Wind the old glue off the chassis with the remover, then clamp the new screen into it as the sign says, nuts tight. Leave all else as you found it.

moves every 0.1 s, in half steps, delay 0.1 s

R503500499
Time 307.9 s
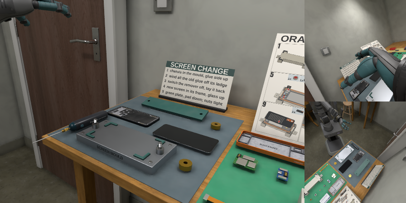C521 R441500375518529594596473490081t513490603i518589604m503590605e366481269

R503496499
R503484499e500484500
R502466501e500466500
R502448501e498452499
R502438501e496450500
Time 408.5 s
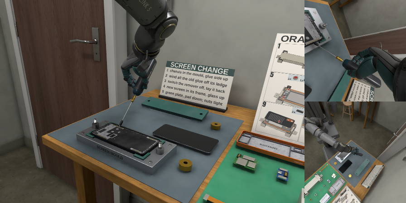C521 R490543399525589539417500555021t512521604i520554605m505555606e471481299

R495498502t501516495i499492497
R497500503
R495500502
hold
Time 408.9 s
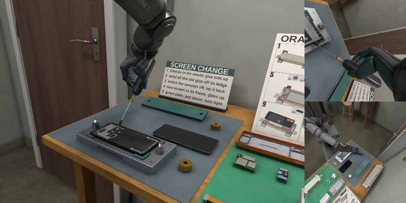C521 R489544400525589539417500555021t512521604i520554605m505555606e471481300

R496498500
R497498501
R497498503
R497498503
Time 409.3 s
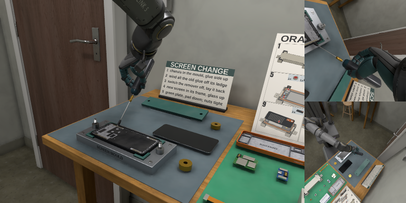C521 R488544400525589539417500555021t512521604i520554605m505555606e471481300

hold
R497498501
R496498500
R495498502
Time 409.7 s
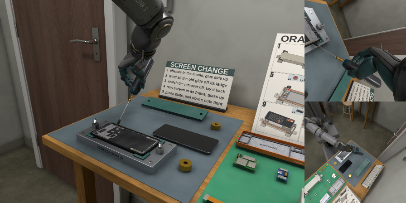C521 R488544401525589539417500555021t512521604i520554605m505555606e471481300

R495498502
hold
hold
R500498500
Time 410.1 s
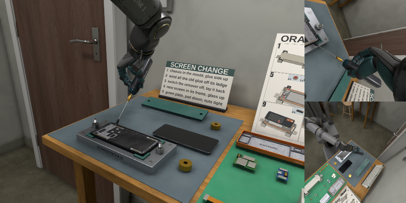C521 R487544401525589539417500555021t512521604i520554605m505555606e470481300

hold
hold
hold
hold
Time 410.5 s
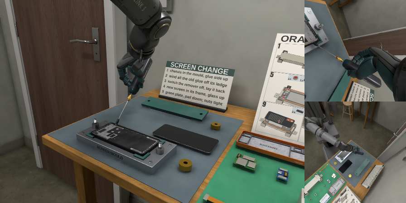C521 R487544401525589539417500555021t512521604i520554605m505555606e470481301

hold
hold
hold
hold
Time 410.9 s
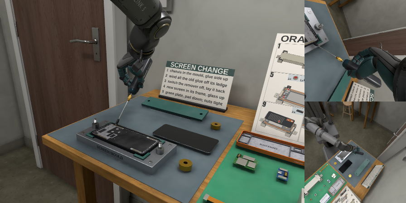C521 R487544401525589539417500555021t512521604i520554605m505555606e470481301

R498498499
R497498501
hold
R497498501
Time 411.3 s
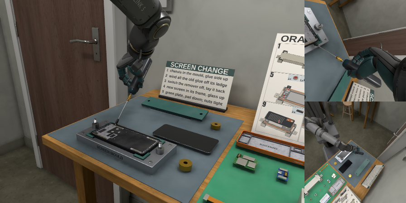C521 R487543401525589539417500555021t512521604i520554605m505555606e470480301

R497498501
R495498502
hold
R497498501
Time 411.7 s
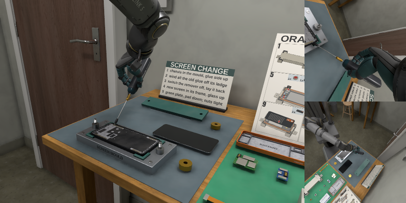C521 R486543402525589539417500555021t512521604i520554605m505555606e470480301

hold
hold
hold
hold
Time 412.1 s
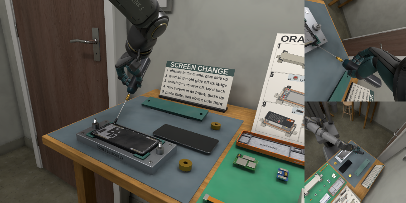C521 R486543402525589539417500555021t512521604i520554605m505555606e470480301

Rt503517496
R499498497
R496494494
R494486489501500498500
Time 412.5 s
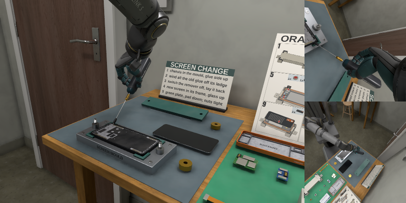C521 R486543402525589539417500555021t512521604i520554605m505555605e470480301

R494480489
R496474494
R498470504
R499470513
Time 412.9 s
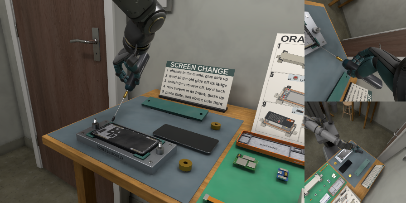C521 R485540401526588539417500555021t513521605i520555605m505555605e469478299

R496474524t500517495m500492497
R494482530
R494490524
hold
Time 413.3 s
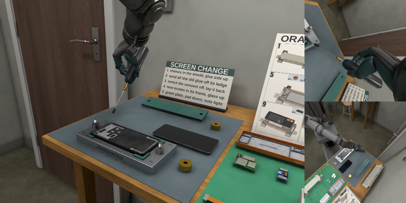C521 R484536405526588539417500555021t512521604i520554605m505555605e468478302

hold
hold
hold
hold
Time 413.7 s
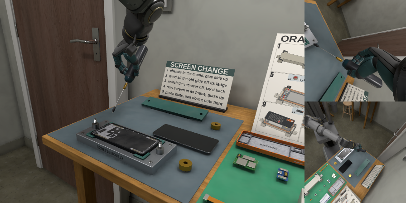C521 R484536406526588539417500555021t512521604i520554605m505555605e467479304

hold
R503498499
hold
hold
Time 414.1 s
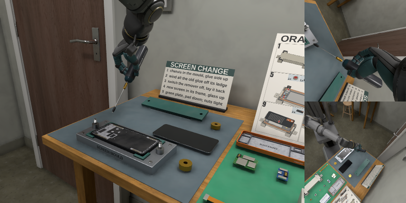C521 R484536406526588539417500555021t512521604i520554605m505555605e467479304

hold
hold
hold
hold
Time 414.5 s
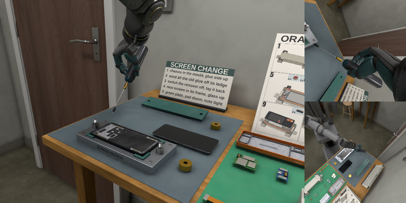C521 R484536406526588539417500555021t512521604i520554605m505555605e467479304

hold
hold
hold
hold
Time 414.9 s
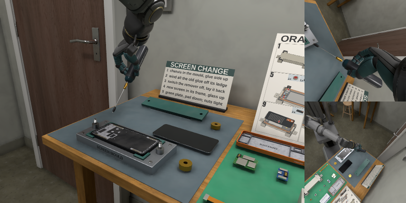C521 R484536406526588539417500555021t512521604i520554605m505555605e467479304

hold
hold
R502498494500502500500
R507494479500514500500
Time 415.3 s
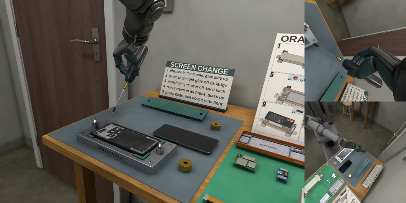C521 R484536406526588539417500555021t512521604i520554605m505555605e467479304

R515492461501528498500
R520490448502540496500
R523490442502544496500
R523490442502546496500
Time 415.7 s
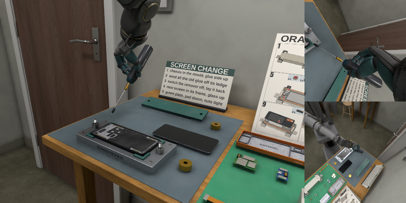C521 R486535399533588534427501568021t512521604i520554605m505555605e465473298

R524490440501546498500
R524490440499546497500
R524490440499546497500
R525490443502546496500
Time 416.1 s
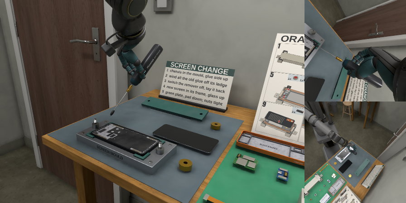C521 R491533389543587524449502586021t512521604i520554605m505555605e456464291

R525490443502546496500
R525494443502544496500
R525496443499544497500
R525500443499544497500
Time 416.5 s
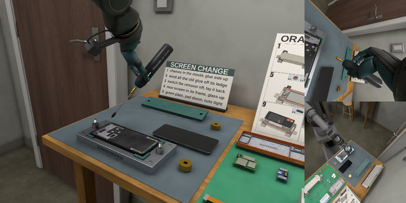C521 R495532378550586512474502597021t512521604i520554605m505555605e444458288

R525502443499546497500
R525504443500546496500
R525506443500546496500
R525506443502546496500
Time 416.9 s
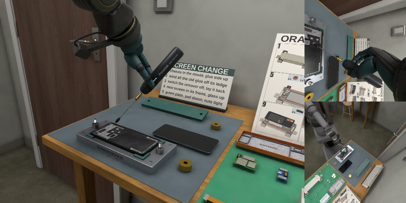C521 R499533368553585497501502600021t512521604i520554605m505555605e434456288

R525508443501546498500
R526506444501546498500
R527506442501546498500
R529506443502546496500
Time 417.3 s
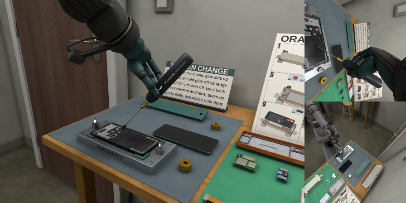C521 R503535358551584483528502596021t512521604i520554605m505555605e429455288

R527506446502544496500
R523510458502536496500
R516512468501528498500
R510510482501516498500
